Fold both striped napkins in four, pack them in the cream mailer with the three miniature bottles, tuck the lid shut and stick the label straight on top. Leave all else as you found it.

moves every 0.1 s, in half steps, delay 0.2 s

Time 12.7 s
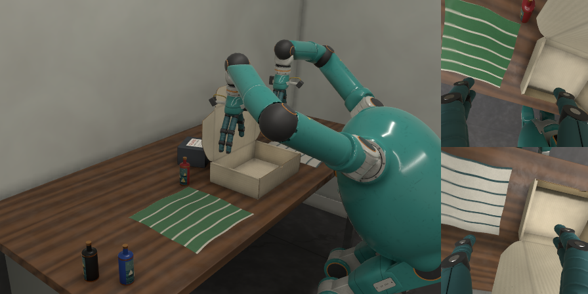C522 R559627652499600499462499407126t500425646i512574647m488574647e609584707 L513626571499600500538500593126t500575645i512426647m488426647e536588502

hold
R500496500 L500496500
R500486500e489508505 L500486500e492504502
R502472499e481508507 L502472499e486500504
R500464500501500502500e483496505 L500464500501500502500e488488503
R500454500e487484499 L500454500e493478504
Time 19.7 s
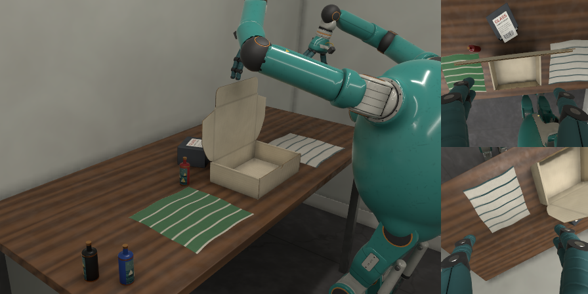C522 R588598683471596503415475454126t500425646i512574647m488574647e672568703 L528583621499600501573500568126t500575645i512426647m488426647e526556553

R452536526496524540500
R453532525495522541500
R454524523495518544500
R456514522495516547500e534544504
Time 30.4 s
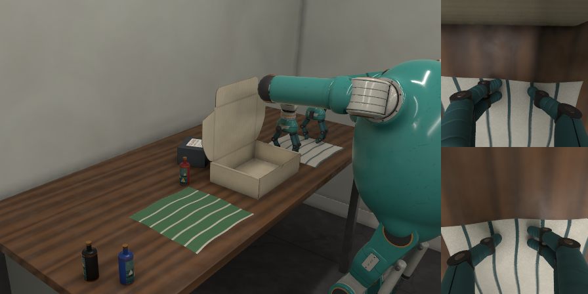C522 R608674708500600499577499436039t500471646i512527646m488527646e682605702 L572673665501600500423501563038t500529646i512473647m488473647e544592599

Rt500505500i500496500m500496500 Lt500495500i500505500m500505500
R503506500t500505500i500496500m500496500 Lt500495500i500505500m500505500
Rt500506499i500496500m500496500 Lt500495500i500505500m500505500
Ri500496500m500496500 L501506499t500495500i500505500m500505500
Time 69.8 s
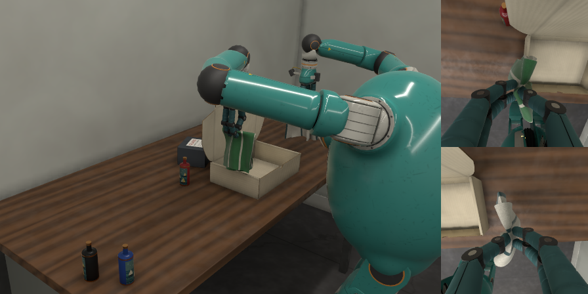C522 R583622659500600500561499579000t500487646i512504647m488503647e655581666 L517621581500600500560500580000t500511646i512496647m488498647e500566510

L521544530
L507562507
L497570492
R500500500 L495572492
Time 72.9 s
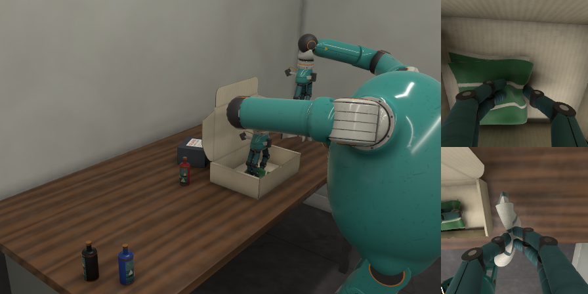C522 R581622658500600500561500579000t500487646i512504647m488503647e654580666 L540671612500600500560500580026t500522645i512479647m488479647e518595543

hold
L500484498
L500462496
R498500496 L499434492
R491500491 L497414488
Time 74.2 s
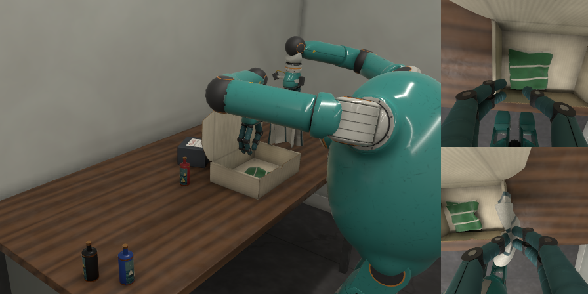C522 R564623640500600501561499580000t500487646i512504647m488503647e630580665 L526639587498600499558502581027t500522646i512479647m488479647e500575514

R480546482 L456528388468458538500
R496562498 L458536388464454544500e500494496
R504572504 L460542385461450546500e505484514
R504574504 L460542385461450546500e511474525
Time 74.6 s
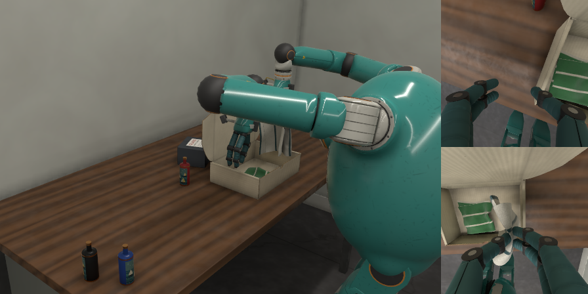C522 R557631633500600501561499579000t500487646i512504647m488503647e624586663 L515643561479595477531529590060t500539646i512462647m488462647e498572507

R498570496 L456538386467454548500e513472527
R488566485 L450534387473458549500e505490514
R479562472500498500500 L440526388485468552500e494506484
R474558464 L434518390496480555500
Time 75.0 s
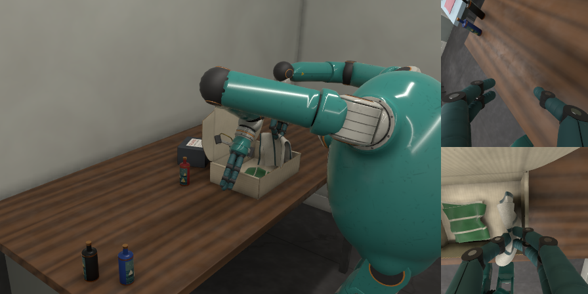C522 R557647632500600500561500579000t500487646i512504647m488503647e624593662 L505651535463574443483555582063t500541645i512460647m488460647e500568510

R472556463 L430510391504490558500
R472554461 L428508391508496557500
R470552461 L424506391510498559500
R470546461 L425508393510500559500
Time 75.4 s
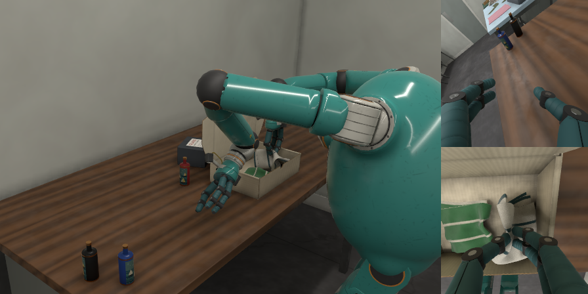C522 R551660625500600500560499580000t500487646i512504647m488503647e616602658 L490655510445554436451541577063t500541645i512460647m488460647e497570499

R472534463 L425510399510500555500
R477524468m500492496 L430512407509500549500
R481514476t500506497i500499498m500498498 L440518422506500536500
R488506485t500497499i500509499m500509499 L450524443502500522500
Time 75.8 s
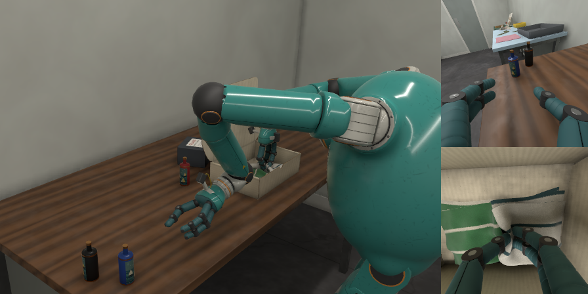C522 R545669616500600500560499580000t500487646i512504647m488503647e609607653 L473656487428531438438511578063t500541645i512460647m488460647e496575485

R493502493t500491500i500516500m500517500 L464522465501500510500
R496502496t500490500i500516500m500517500 L480518482
R498502496i500510500m500511500 L489508493
R500500496
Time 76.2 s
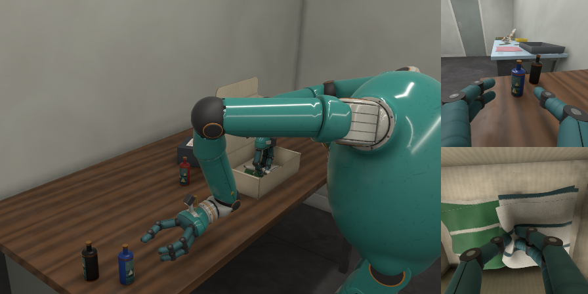C522 R542670613500600501560500580014t500482645i512514647m488514647e606608651 L463660476424522439437500578063t500541645i512460647m488460647e496580481

R500492496
R500482498
R502456500
R506432503
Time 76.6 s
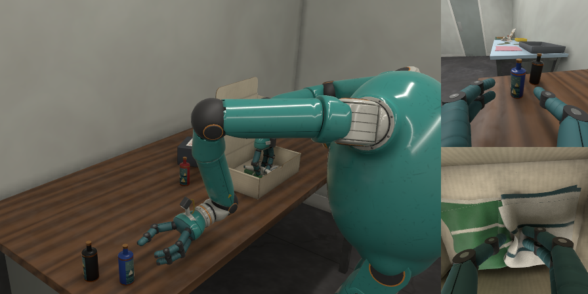C522 R542669612500600500560500580026t500478645i512521646m488521646e606607651 L462661475424522439437500578063t500541645i512460647m488460647e496580481

R517416506
R533414511
R562432518
R591454525
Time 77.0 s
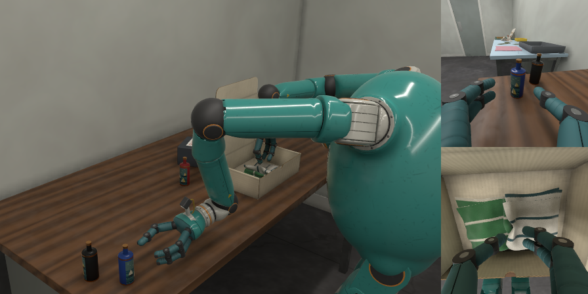C522 R545654613500600501560500580026t500478645i512521646m488521646e608598655 L462661475424522439437500578063t500541645i512460647m488460647e496580481

R612470529
R622480532
R626486533
R628486533
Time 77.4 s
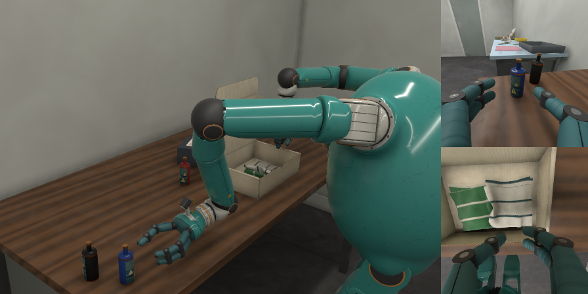C522 R565644619499600501560500580026t500478645i512521646m488521646e629592664 L462661475424522439437500578063t500541645i512460647m488460647e496580481

R622486530
R612486529
R585490521 L500502500
R556492512e571478483
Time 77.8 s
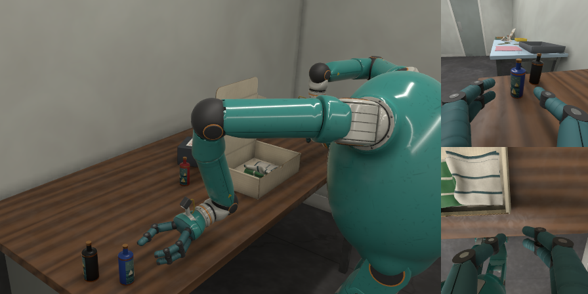C522 R593641626499600501560500580026t500478645i512521646m488521646e660581665 L462661475424522439437500578063t500541645i512460647m488460647e496580481

R525496507
R506500503
hold
hold
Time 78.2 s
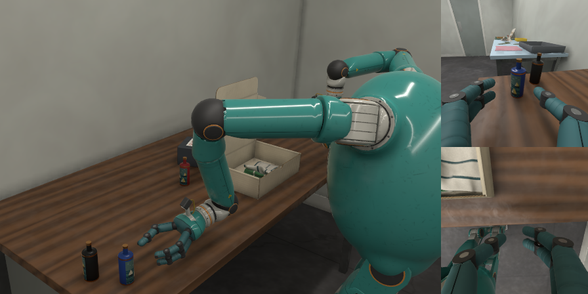C522 R603639629500600501560500580026t500478645i512521646m488521646e670577662 L462661475424522439437500578063t500541645i512460647m488460647e496580481

hold
L492502497
L479506494
L467512487
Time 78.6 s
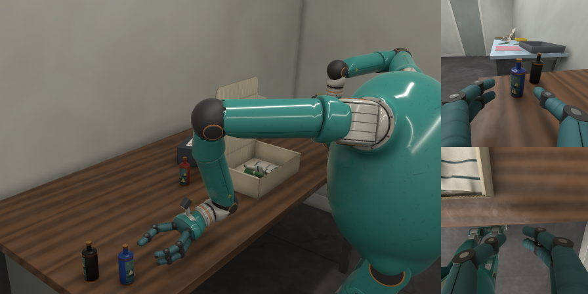C522 R603639629500600501560500580026t500478645i512521646m488521646e670577663 L462661475424522439437500578063t500541645i512460647m488460647e496580481

L460514482t500496500i500504500m500504500e502510482
L461512476502502502500t500495500i500505500m500505500
L465510473t500495500i500505500m500505500e503508474
L474508481t500496500e504508476
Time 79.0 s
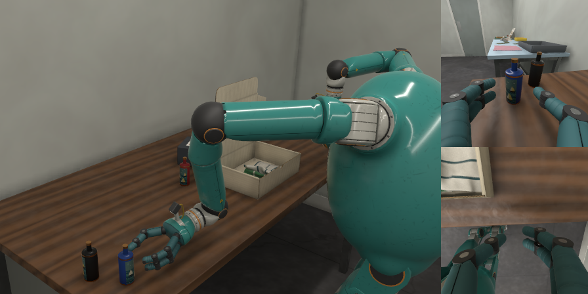C522 R603639629500600501560500580026t500478645i512521646m488521646e670577663 L454664471424522439437500578058t500538646i512463647m488463647e497582478

L482506486t500490498i500508498m500508499e504508479
L491502493t500499500i500501500m500501500e503504488
Li500499500
Lt500504501
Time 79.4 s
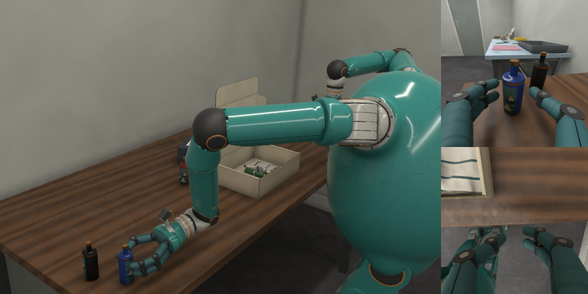C522 R603639629500600501560500580026t500478645i512521646m488521646e670577663 L449665468424522439438499578045t500531645i512469646m488469646e497583474

Lt500496500i500505500m500504500
Lt500488500i500512500m500512500
Lt500488500i500512500m500512500
Lt500497500i500502500m500502500
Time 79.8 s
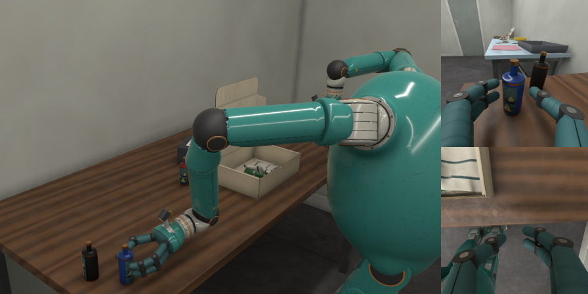C522 R603639629500600501560500580026t500478645i512521646m488521646e670577663 L449665468424522439438499578041t500529646i512471647m488471647e497583474

Lt500492497i500506498m500506498
Lt500483494i500512496m500512496
L500498500t500479492i500516495m500516495
L500490500t500481493i500516495
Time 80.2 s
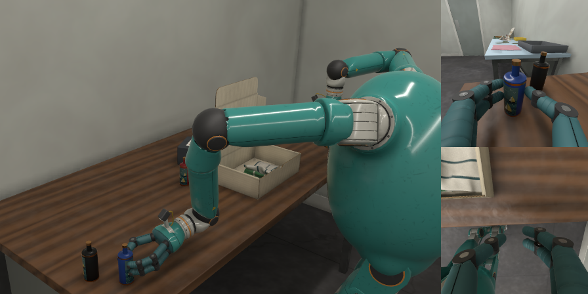C522 R603639629500600501560500580026t500478645i512521646m488521646e670577663 L449665468424522439438499578031t500524645i512475646m488476646e497583474

L500478500t500480492i500518494m500517494
L500464500m500517495
L500454500
L500460500
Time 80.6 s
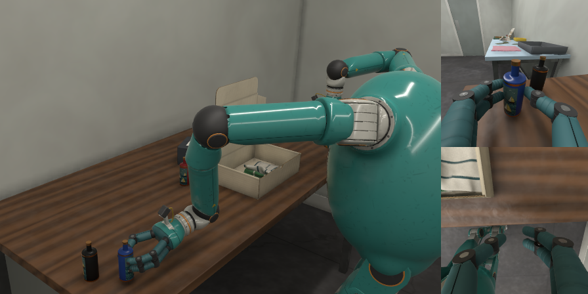C522 R603639629500600501560500580026t500478645i512521646m488521646e670577663 L449661468424522439438499578030t500523645i512476646m488476646e498580472

L500474500
L500488500
L500496500500498500500
hold
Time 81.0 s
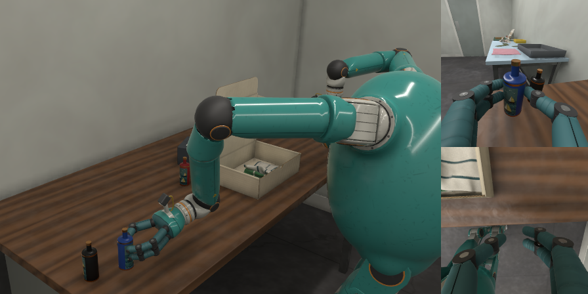C522 R603639629500600501560500580026t500478645i512521646m488521646e670577663 L449654468424522439438499578030t500523645i512476646m488476646e499575469

hold
L512496519499500494500
L526494542501500486500
L544490572502500478500e495478531
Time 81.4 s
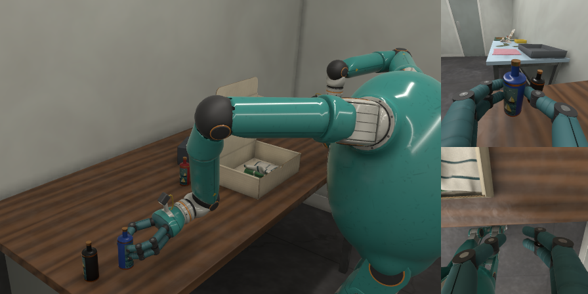C522 R603639629500600501560500580026t500478645i512521646m488521646e670577663 L450654469424524439437501578030t500523645i512476646m488476646e499574469

L560488596501498470500e493476547
L570484613502498466500e494478557
L575484619502498464500e495480565
L575484621502498462500e497484573
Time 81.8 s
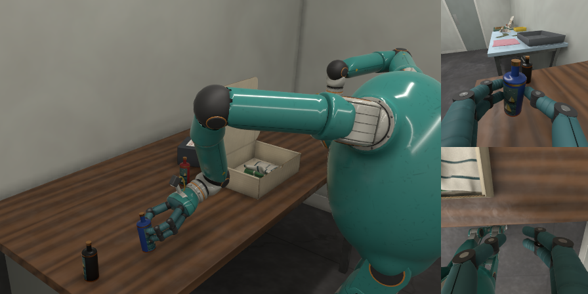C522 R603639629500600501560500580026t500478645i512521646m488521646e670577663 L463652489431540439438513578030t500523645i512476646m488476646e498570478

L575484623502498462500e500488576
L575484623502498462500e504490580
L575486621502498462500e511484589
L575484623504498461500e518478595
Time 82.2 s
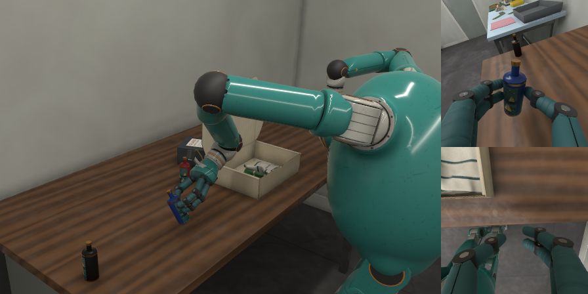C522 R603639629500600501560500580026t500478645i512521646m488521646e670577663 L480649516446558439444529577030t500523645i512476646m488476646e497567495

L575486623504498461500e521490588
L575486623504502461500e523504582
L573486621506506461500
L577492619508516461500
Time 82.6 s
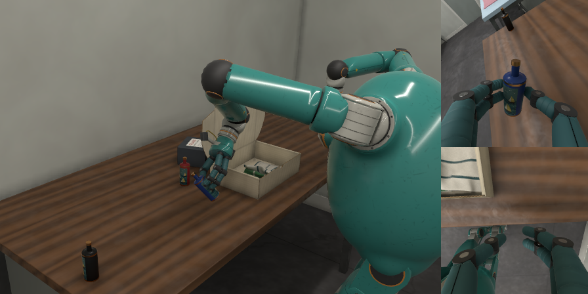C522 R603639629500600501560500580026t500478645i512521646m488521646e670577663 L497645543465573441454542578030t500523645i512476646m488476646e502564515

L578492617512526463500
L580494614518534462500
L580496612520540462500
L580498612522542462500
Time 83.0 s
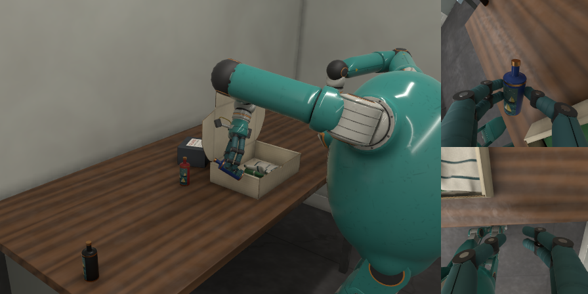C522 R603639629500600501560500580026t500478645i512521646m488521646e670577663 L515644569479585452483545588030t500523645i512476646m488476646e508568529

L580498614522542464500
L580496614522542464500
L582498616522544462500
L580500614522542462500
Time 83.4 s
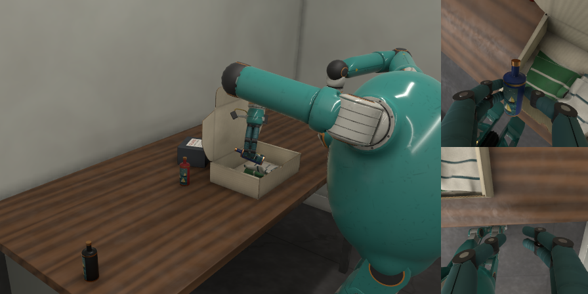C522 R603639629500600501560499580026t500478645i512521646m488521646e670577663 L534643595493596471524529593030t500523645i512476646m488476646e516572541

L574504609521540466500
L558524591517532472500
L541548566514524478500
L520574538509514489500
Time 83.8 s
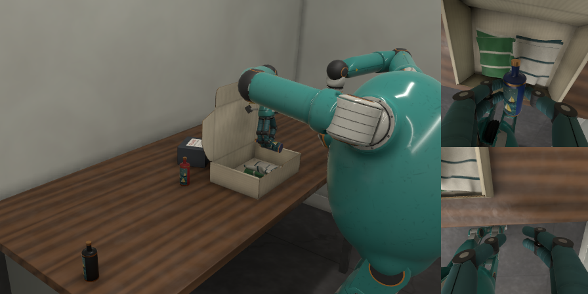C522 R603639629500600501560499580026t500478645i512521646m488521646e670577663 L551645618512598484555507583030t500523645i512476646m488476646e529580554

L504588516
L496586504502500500500
L494570503502500500500t500485495i500513496m500513496
L496546502t500495499i500505499m500504499
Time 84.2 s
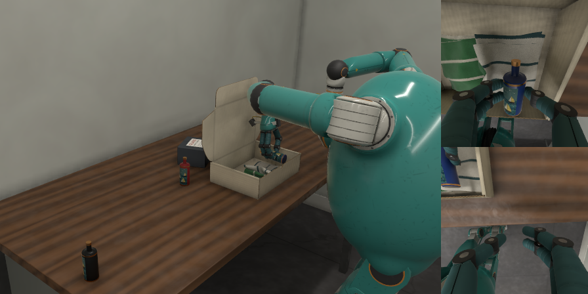C522 R603639629500600501560500580026t500478645i512521646m488521646e670577663 L554663623517598486560500580030t500523645i512476646m488476646e536592558

L498524500t500501500i500499500m500499500
L498508500t500502500i500498500m500498500
Lt500503500i500497500m500497500
Lt500503500i500496500m500496500
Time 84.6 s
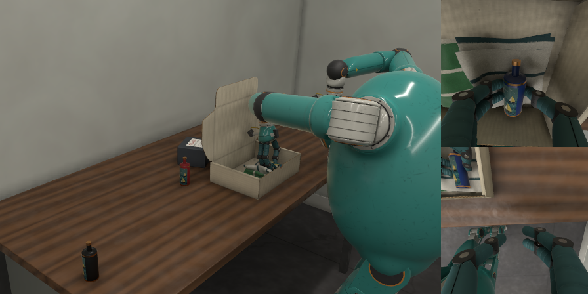C522 R603639629500600501560500580026t500478645i512521646m488521646e670577663 L553669624517598487560500580034t500525645i512474647m488474646e538595558

Lt500507500i500493500m500493500
Lt500507500i500495500
hold
hold
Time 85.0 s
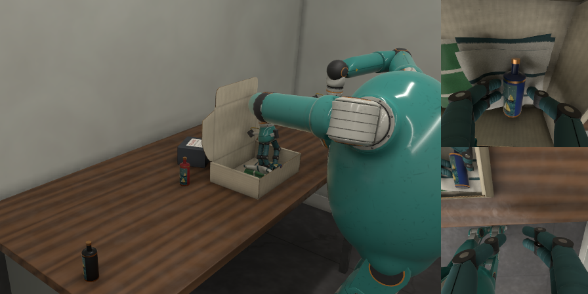C522 R603639629500600501560500580026t500478645i512521646m488521646e670577663 L553669624517598487560500580046t500532645i512468647m488468646e538595558

Li500499500
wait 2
L502484500
L502464498
L504436498
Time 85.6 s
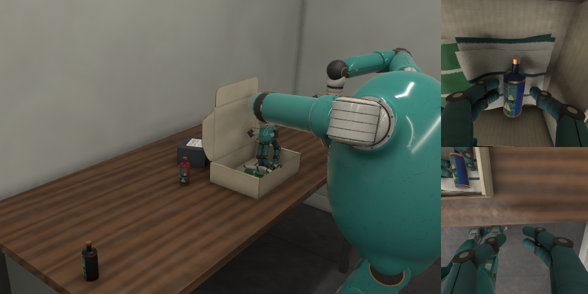C522 R603639629500600501560500580026t500478645i512521646m488521646e670577663 L553668624517598487560500580050t500534645i512467647m488467646e537595558

L505418493
L494416481508506499500
L478428466516512496500t500504500i500496500m500496500
L456450446525518493500t500507500i500493500m500493500
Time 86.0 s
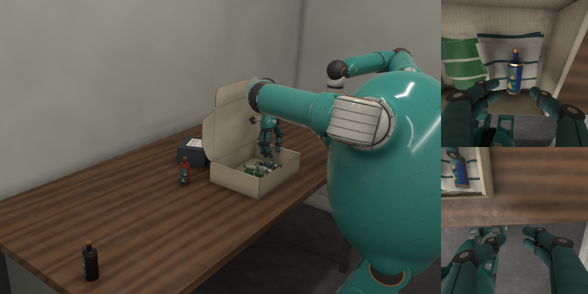C522 R603639629500600501560500580026t500478645i512521646m488521646e670577663 L553652622516598490562498578050t500534645i512467647m488467646e529585555

L443470434533522493500
L431482421539528492500
L420486410547534489500e404512331
L416490402551534489500
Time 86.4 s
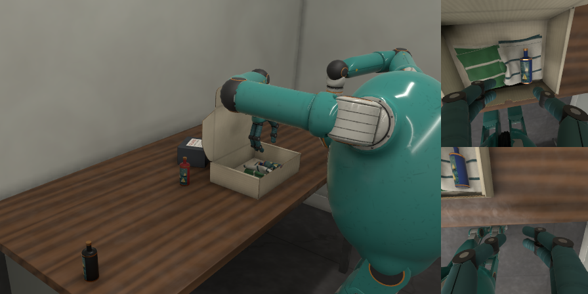C522 R603639629500600500560500580026t500478645i512521646m488521646e670577663 L541643608520597511574477564062t500540645i512461647m488461646e507582530

L414490402551534491500
L408494409552532497500
L405504421551528507500
L401516436552520521500
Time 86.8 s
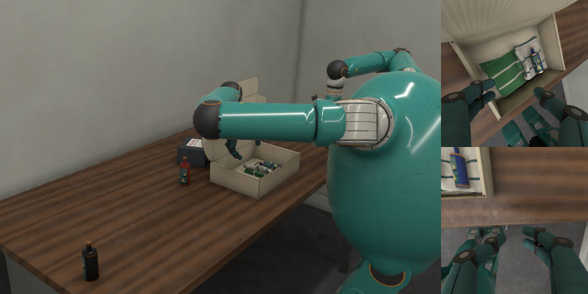C522 R603639629500600501560500580026t500478645i512521646m488521646e670577663 L522641588532585542584454529063t500541645i512460646m488460646e496588489

L394528451554510533500
L391534459554502539500
L394536465554500541500
L399538472550500539500
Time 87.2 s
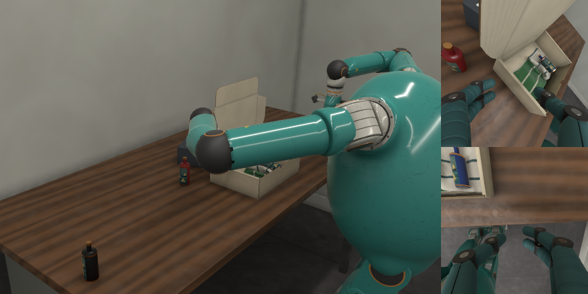C522 R603639629500600501560500580026t500478645i512521646m488521646e670577663 L498645577520568571595468504063t500541645i512460646m488460646e501596462

L405542480546498537500
L423544492540498532500
L450544507526498521500
L476536521513500513500
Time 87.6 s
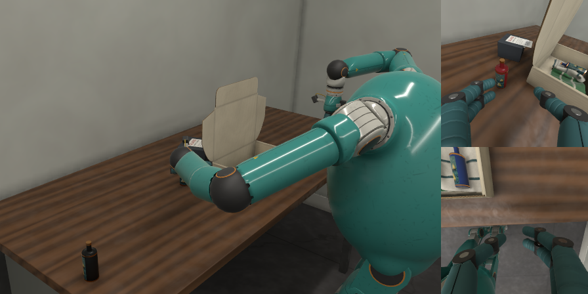C522 R603639629500600501560500580026t500478645i512521646m488521646e670577663 L477653572504543590600494499063t500541645i512460646m488460646e510616455

L493526525
L500516518
hold
hold
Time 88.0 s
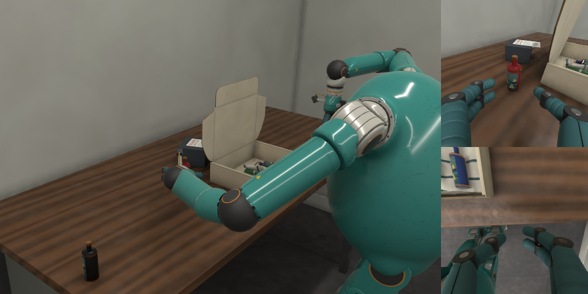C522 R603639629500600501560500580026t500478645i512521646m488521646e670577663 L474660577501537593600500499063t500541645i512460646m488460646e513625460

hold
L501502508
L500506518
L501510528
L502512536t500496500i500504500m500504500
